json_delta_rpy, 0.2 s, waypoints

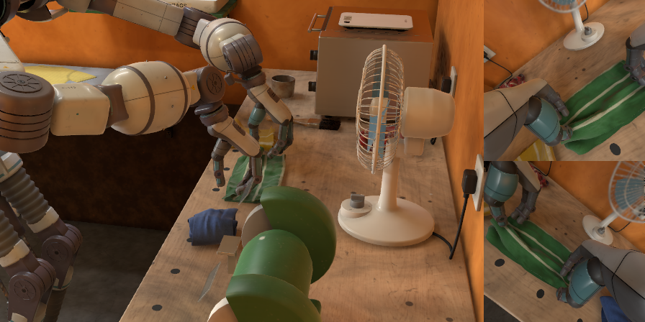R 668 -168 890, -21 -3 -98, 97 10 -21, 27, tips 21 35 153, 30 83 155, 5 82 154. L 715 41 892, -21 0 -98, -98 8 20, 24, tips 21 -36 153, 30 -80 155, 6 -80 155. Base. Camera 956 -1598 1614, -16 89 -42, 98 18 1

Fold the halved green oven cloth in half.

{"right": {"position": {"x": 1.9, "y": 1.2, "z": 11.0}, "grip": 0.27, "thumb": {"thumb_x": -0.5, "thumb_y": -3.5, "thumb_z": 0.0}, "index": {"index_x": 0.0, "index_y": 1.4, "index_z": -0.1}, "middle": {"middle_x": 0.0, "middle_y": 3.0, "middle_z": 0.0}}, "left": {"position": {"x": 1.8, "y": 2.2, "z": 11.0}, "grip": 0.24, "thumb": {"thumb_x": 0.0, "thumb_y": 2.0, "thumb_z": 0.0}, "index": {"index_x": 0.0, "index_y": -2.8, "index_z": 0.0}, "middle": {"middle_x": 0.0, "middle_y": -2.0, "middle_z": 0.0}}, "base": {"forward": 0.0, "left": -0.2, "turn_left": 0.0}}
